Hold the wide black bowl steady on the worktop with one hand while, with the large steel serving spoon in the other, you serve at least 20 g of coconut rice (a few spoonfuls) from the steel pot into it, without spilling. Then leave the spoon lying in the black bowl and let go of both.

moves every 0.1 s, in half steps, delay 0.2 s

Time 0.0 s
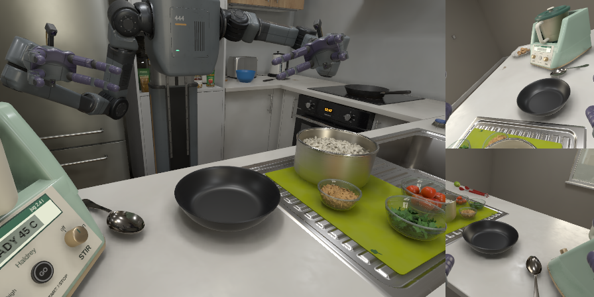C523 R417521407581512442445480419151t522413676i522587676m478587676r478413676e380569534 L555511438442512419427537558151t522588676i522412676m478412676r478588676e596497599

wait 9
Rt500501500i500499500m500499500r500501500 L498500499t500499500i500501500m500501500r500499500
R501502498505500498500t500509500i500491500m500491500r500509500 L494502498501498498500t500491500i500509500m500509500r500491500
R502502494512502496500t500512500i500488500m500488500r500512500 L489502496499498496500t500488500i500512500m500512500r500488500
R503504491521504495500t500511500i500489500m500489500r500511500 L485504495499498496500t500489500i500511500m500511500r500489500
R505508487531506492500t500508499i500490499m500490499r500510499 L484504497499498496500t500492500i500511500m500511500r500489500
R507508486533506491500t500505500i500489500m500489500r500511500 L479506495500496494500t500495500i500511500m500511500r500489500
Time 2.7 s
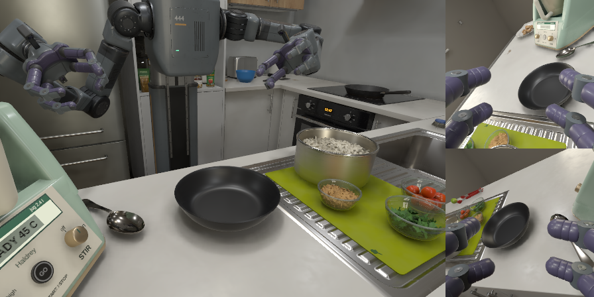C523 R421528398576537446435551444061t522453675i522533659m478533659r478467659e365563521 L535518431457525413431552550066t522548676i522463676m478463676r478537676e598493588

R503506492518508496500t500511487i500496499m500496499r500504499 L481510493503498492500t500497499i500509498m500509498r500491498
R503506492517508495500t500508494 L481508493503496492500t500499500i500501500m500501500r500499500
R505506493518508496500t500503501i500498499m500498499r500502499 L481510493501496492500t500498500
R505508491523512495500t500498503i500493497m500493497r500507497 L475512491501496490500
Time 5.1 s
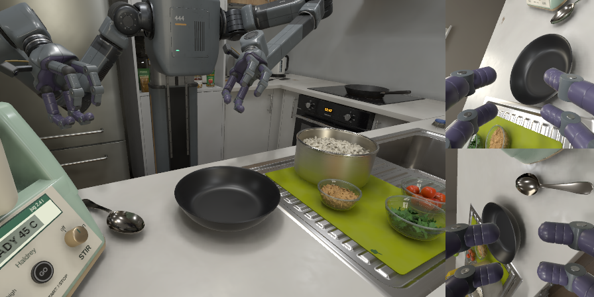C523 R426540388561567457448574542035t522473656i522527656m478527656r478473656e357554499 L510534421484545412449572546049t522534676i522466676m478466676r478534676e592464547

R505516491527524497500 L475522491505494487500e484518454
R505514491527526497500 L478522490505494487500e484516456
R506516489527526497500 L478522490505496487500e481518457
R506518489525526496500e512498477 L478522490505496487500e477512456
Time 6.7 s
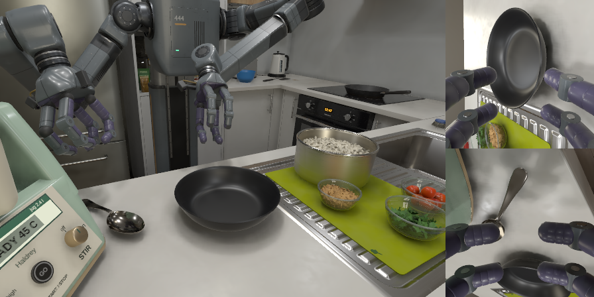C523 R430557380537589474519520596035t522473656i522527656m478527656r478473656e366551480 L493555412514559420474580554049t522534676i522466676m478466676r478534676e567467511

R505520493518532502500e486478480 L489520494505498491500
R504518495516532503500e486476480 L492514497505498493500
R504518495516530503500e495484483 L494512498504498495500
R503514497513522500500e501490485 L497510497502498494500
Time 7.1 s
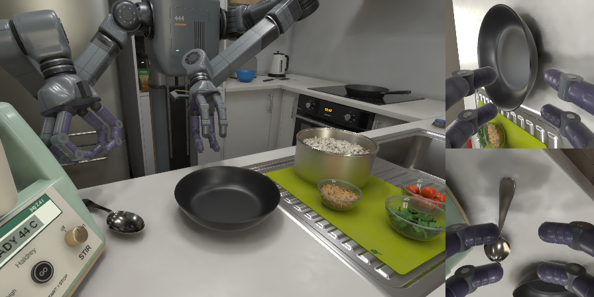C523 R431562379530593479542507590035t522473656i522527656m478527656r478473656e365547476 L491560410520561423479579557049t522534676i522466676m478466676r478534676e560468506

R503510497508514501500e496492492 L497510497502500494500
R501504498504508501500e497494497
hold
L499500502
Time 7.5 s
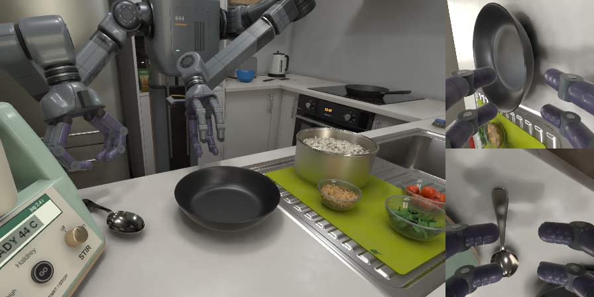C523 R431565378525595483556500583035t522473656i522527656m478527656r478473656e365545473 L490562410523561425482579559049t522534676i522466676m478466676r478534676e558468504

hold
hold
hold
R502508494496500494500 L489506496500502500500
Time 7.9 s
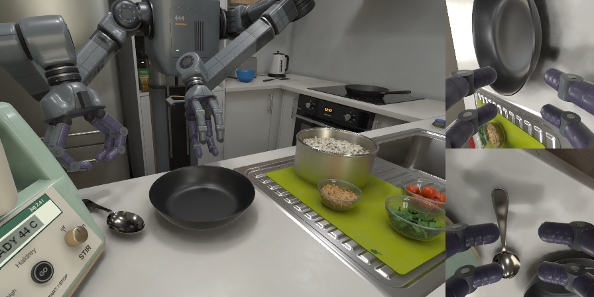C523 R431565378525595483556500583035t522473656i522527656m478527656r478473656e365545473 L490562410523561425482579559049t522534676i522466676m478466676r478534676e558468504

R502516488493502489500 L477512492500504500500
R503524480489504483500 L465520490500506500500
R506532472484504479500 L459522485500508500500
R506538472483504477500 L462526482500508500500e471518481
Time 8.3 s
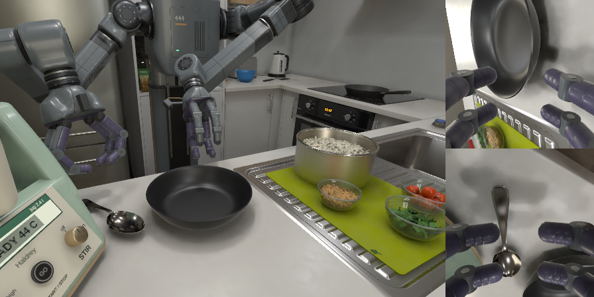C523 R432567376530593479557500582035t522473656i522527656m478527656r478473656e365548477 L487564408522561424483579559049t522534676i522466676m478466676r478534676e555471501

R505536474484504479500 L474524478500506500500e474514484
R503532484489504488500 L489524477e484514490
R503528492494502494500 L500522477
R501526498 L505516480
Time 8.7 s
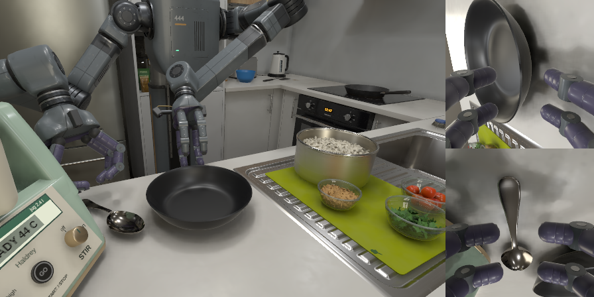C523 R433575370543585469559500581035t522473656i522527656m478527656r478473656e367554484 L479570404518562423486579560049t522534676i522466676m478466676r478534676e549475498

R500526500 L503510486
R500518500
R501512503502500501500 L501502498
R503508503506502508500 L502500501
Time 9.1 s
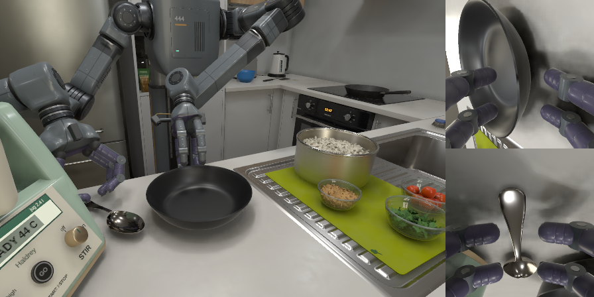C523 R433580369544583467559500580035t522473656i522527656m478527656r478473656e367555486 L480573400518562423486579560049t522534676i522466676m478466676r478534676e548477497

R506504502512506515500
R506502502515508518500
R505504504515506518500
R505504504515506518500
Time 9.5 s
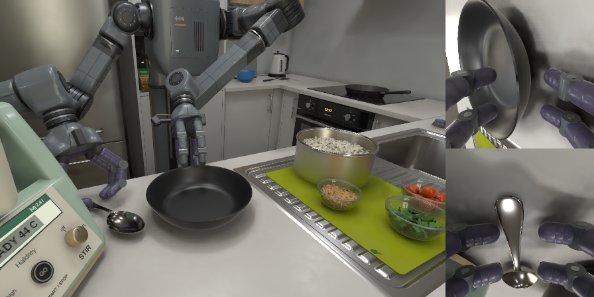C523 R434582370538588471562500579035t522473656i522527656m478527656r478473656e368553481 L480573400518562423486579560049t522534676i522466676m478466676r478534676e549477497

R505504504515506518500
R505506504515506518500
R505504504513506517500
R501502503509504510500
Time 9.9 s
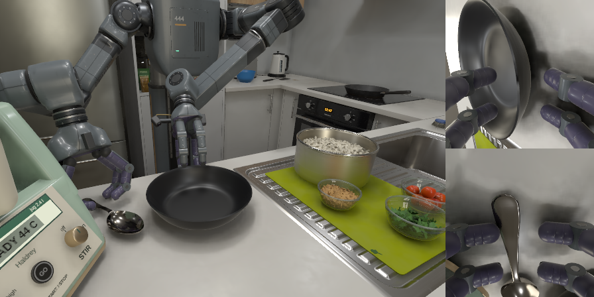C523 R434584371524595480565500576035t522473656i522527656m478527656r478473656e370549474 L480573400518562423486579560049t522534676i522466676m478466676r478534676e549477497

R500500500503500503500
hold
hold
R502502501
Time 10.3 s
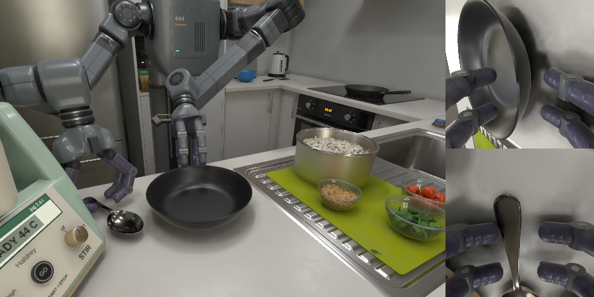C523 R435584372517597484567500574035t522473656i522527656m478527656r478473656e372548471 L480573400518562423486579560049t522534676i522466676m478466676r478534676e549477497

R502504501
hold
hold
Rt500505500i500495500m500495500r500505500 Lt500495500i500505500m500505500r500495500
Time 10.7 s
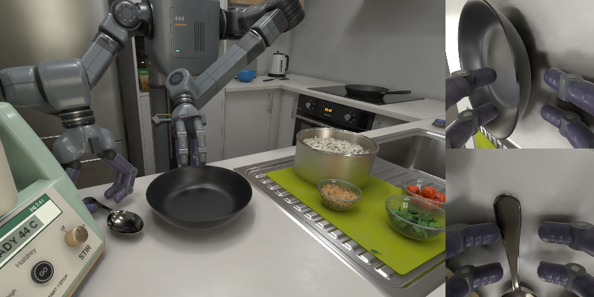C523 R435584372517597484567500574034t522473656i522527656m478527656r478473656e372548471 L480573400518562423486579560049t522534676i522466676m478466676r478534676e549477497

hold
Rm500495500r500505500 Lt500495500i500506500m500506500r500494500
Rt500503500i500495500m500495500r500505500 Lt500495500i500505500m500505500r500495500
Ri500495500m500495500r500505500 Lt500495500i500505500m500505500r500495500
Rt500502500m500495500r500505500 Lt500495500i500505500m500505500r500495500
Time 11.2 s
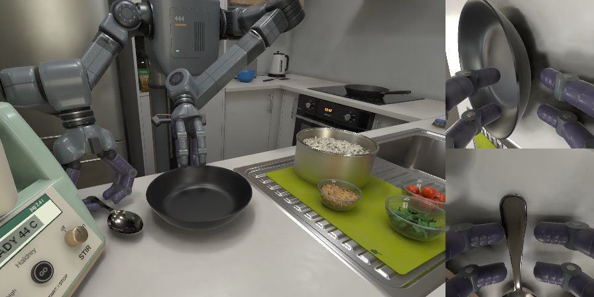C523 R435585372517597484567500574025t522478656i522522655m478522656r478478656e372548471 L480573400518562423486579560039t522529676i522471676m478471676r478529676e549477497

Rt500503500i500496500m500495500r500505500 Lt500495500i500505500m500505500r500495500
Rt500503501i500496501m500495500r500505500 Lt500495500i500505500m500505500r500495500
Rt500504501i500496501m500495500r500505500 Lt500495500i500505500m500505500r500495500
Rt500498500i500501500m500495500r500505500 Lt500495500i500505500m500505500r500495500
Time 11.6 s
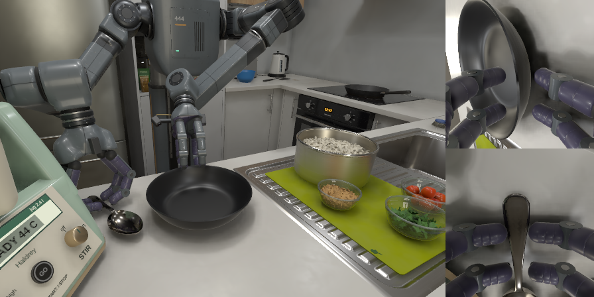C523 R435585372517597484567500575017t522481655i522517655m478516656r478484656e372548471 L480573400518562423486579560026t522522676i522477676m478477676r478523676e549477497

Rm500495500r500505500 Lt500495500i500505500m500505500r500494500
Rm500495500r500500499 Lt500495500i500506500m500506500r500494500
Rt500504499i500495498m500496498r500504498 Lt500495500i500506500m500506500r500494500
Rt500506499i500494498m500495497r500505497 Lt500495500i500506500m500506500r500494500
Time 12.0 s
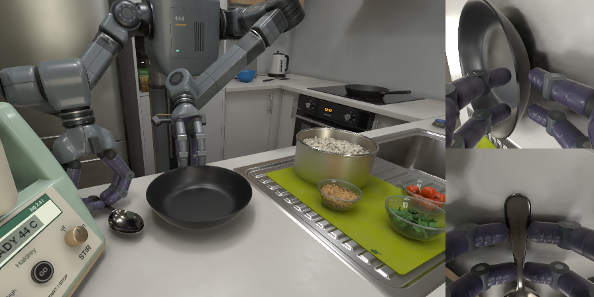C523 R435584372517597484567500574018t522480656i522517656m478512657r478488656e372548471 L480573400518562423486579560014t522516676i522483676m478483676r478517676e549477497

Rr500506497 Lt500495500i500501500m500506500r500494500
Rt500503499 Lt500495500i500500499m500501500r500494500
Lt500497500i500503499m500502499r500498499
Lt500492496i500517493m500515493r500486493
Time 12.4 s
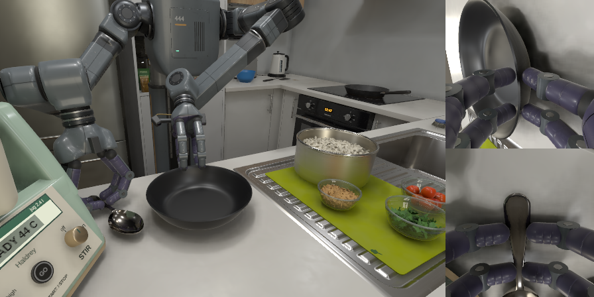C523 R435584372517597484567500575014t522482656i522516655m478511656r478487656e372548471 L480573400518562423486579560005t522509676i522485677m478488677r478510677e549477497

Lt500484491i500530486m500529485r500475486
Lt500478486i500538478m500537478r500466479
Lt500479487i500536479
Lt500480488m500535479r500467480
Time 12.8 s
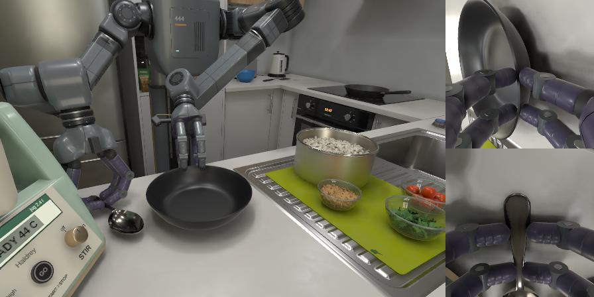C523 R435584372517597484567500575014t522482655i522516655m478511656r478487656e372548471 L480573400518562423486579560000t522507675i522488676m478490676r478508675e549477497

Li500535480
hold
L499500502
L499504502
L499506502
L500504500
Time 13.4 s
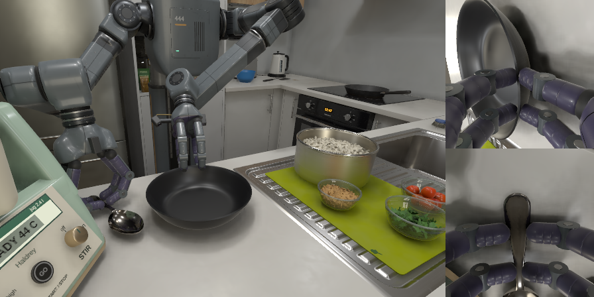C523 R435584372517597484567500574014t522482655i522516655m478511656r478487656e372548471 L480573400518562424486578561000t522506674i522488676m478490676r478508675e549477497

hold
hold
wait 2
R500500500e505504504
R500496500
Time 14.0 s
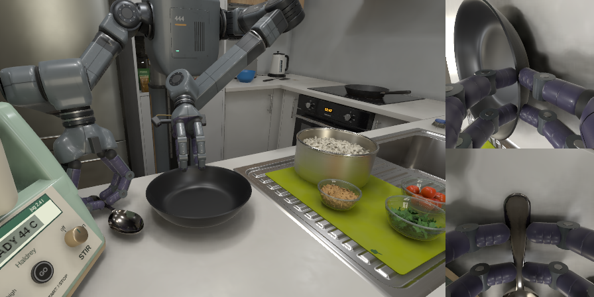C523 R435584372517597484567500574014t522482655i522516655m478511656r478487656e372548471 L480574400518562424486578560000t522506674i522488676m478490676r478508675e549477497

R500488500
R497476501
R497466503
R495458507e479476488
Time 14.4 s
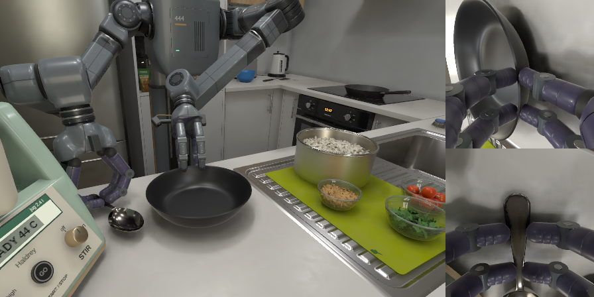C523 R435582372517597484567500574014t522482655i522516656m478511656r478487656e372548471 L480574400518562424486578560000t522506674i522488676m478490676r478508675e549477497

R495450509e472470488
R494444511
R494450511
R495462507e486484491
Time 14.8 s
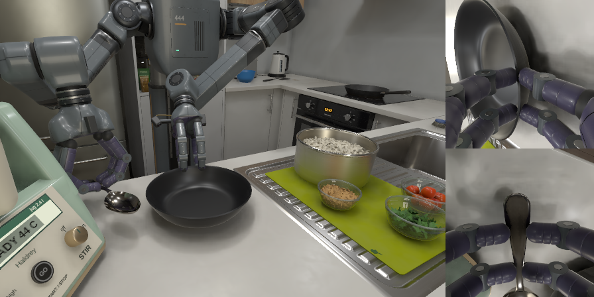C523 R433571374517597484567500574014t522482655i522516656m478511656r478487656e368543469 L480574400518562424486578560000t522506674i522488676m478490676r478508675e548477497

R498480506e486484493
R499492502
R500498500
hold
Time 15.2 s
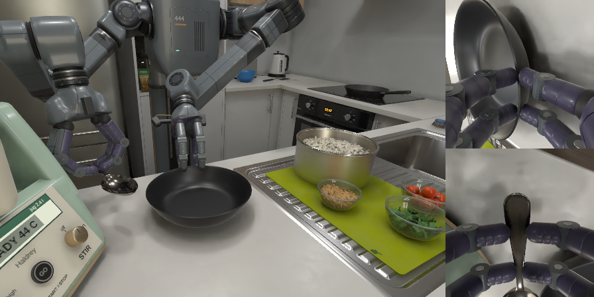C523 R433566375517597484567500574014t522482655i522516656m478511656r478487656e365540467 L480574400518562424486578560000t522506674i522488676m478490676r478508675e549477497

hold
R504488508502496501500
R508474520503490503500e489478490 L501502498500500500500
R518454534504482506500e472450477 L501502498502500501500
R526438547507476509500e468430465 L501502498
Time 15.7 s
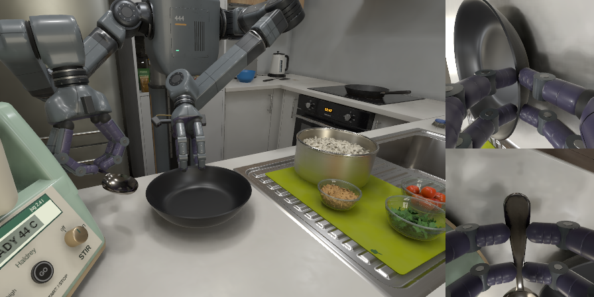C523 R433564377517597486565500576014t522482655i522516656m478511656r478487656e364538466 L480574400518562424486578561000t522506674i522489676m478490675r478508675e548477497

R534430553508470513500e481422457 L501502498502500501500
R541428551510468514500e498424453 L501502498
R547432546510468514500e521444452
R549438541508468513500e541470457 L501502498502502501500
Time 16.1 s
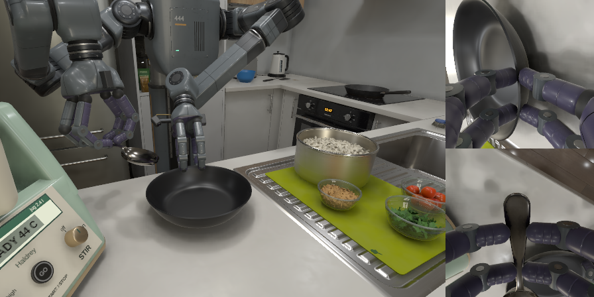C523 R438553386512599492552501586014t522482655i522516656m478511656r478487656e360526460 L480574400518563425486577562000t522506674i522489676m478490675r478508675e549477497

R550448533507470511500e544472460
R548458526505472510500e533452461 L501502498t499481489i500536479r500468481
R547462523504474512500e526436463
R548466519502474511500e530432464
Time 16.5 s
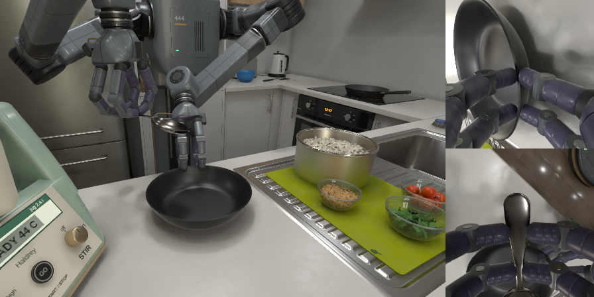C523 R450538396501600499528500596014t522482655i522515656m478511656r478487656e368514449 L480573400517565426486576563000t522506674i522489676m478490675r478508675e549476497

R553470517502474511500e537436467
R562472518502472511500e548432466
R572474517502470513500e563434467
R578478515499468515500e572438470
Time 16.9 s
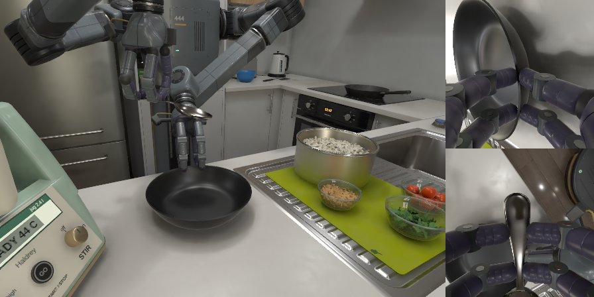C523 R459532400492600500510501599014t522483655i522515656m478511656r478487656e374503443 L480573400517565426486576563000t522507674i522489676m478490675r478508675e549476497

R585484513497466516500e583440474
R588488508497466516500e590446479
R594492504497466514500e598440488 Le498498499
R597498501495466513500e601432496
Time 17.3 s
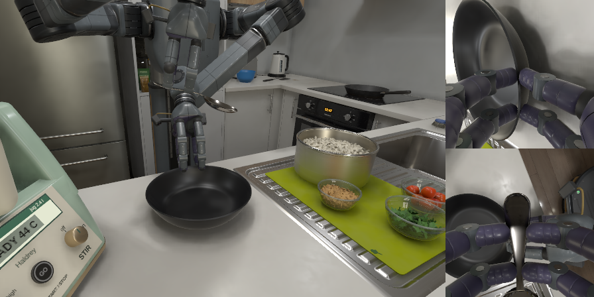C523 R478527403479598496482500598014t522483655i522515656m478511656r478487656e396485435 L480573400517565426486576563000t522507674i522489675m478490675r478508675e549476497

R601500497493466514500e606430506
R604504494491468514500e611432516
R607510491492468512500e616444526
R608512489490468509500e612470531
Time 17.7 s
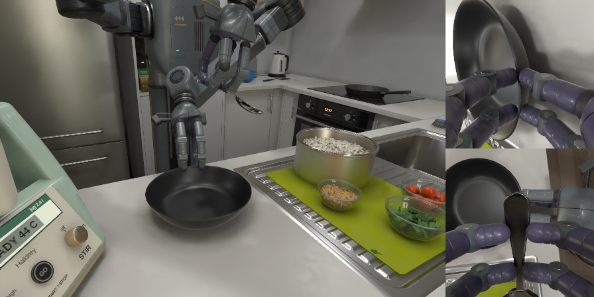C523 R499526402469594486458500591014t522483655i522516656m478511656r478487656e420471436 L480573400517565426486576563000t522507674i522489675m478490675r478508675e548475497

R607516487490468509500
R605522486490468509500
R605526486488470509500
R600528487489472507500
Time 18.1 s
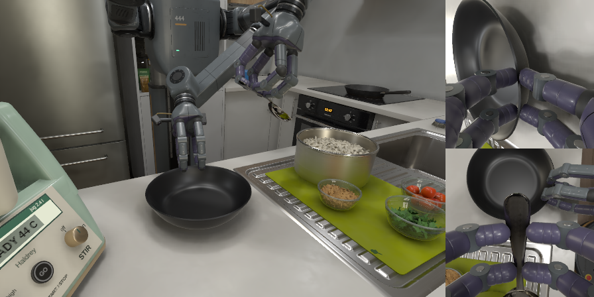C523 R522529399464589473438499578014t522483655i522516656m478511656r478487656e446468445 L480573400517565426486576563000t522507674i522489675m478490675r478508675e548476497

R593528488490474505500
R574526490490478503500
R549520492493484502500
R525512494496490501500
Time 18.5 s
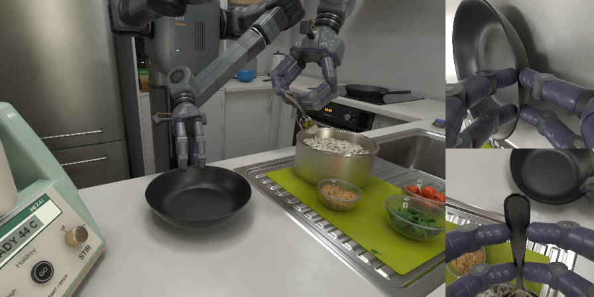C523 R543534396465585460424500565014t522482655i522516656m478511656r478487656e467473458 L480573400517565426486576563000t522507674i522489675m478490675r478508675e548476497

R509508499
hold
hold
Ri500495497
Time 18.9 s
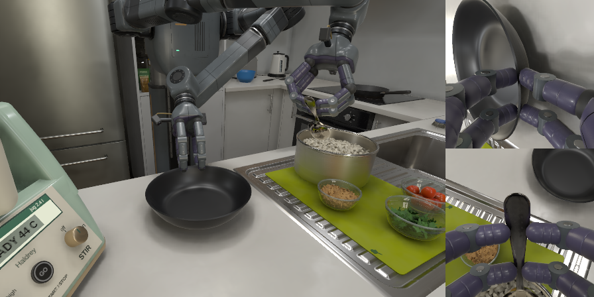C523 R548536395467583456420500560014t522482655i522516656m478511656r478487656e471475462 L480573400517565426486576563000t522507674i522489675m478490675r478508675e548476497

hold
R502502501
R503508503497500501500
R508518507497500503500 L501502498500500500500
